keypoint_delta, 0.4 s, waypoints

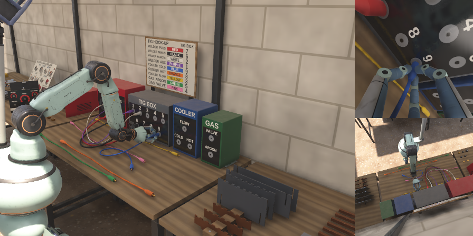R -132 716 1756, 68 29 67, 71 -48 -52, 11, tips 0 -14 145, 9 6 145, -13 9 146. Base. Camera 782, 0 33 94, 100 -1 0

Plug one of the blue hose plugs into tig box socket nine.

R512500512481513513518488486t500533476i464479463m540476461 B500500500
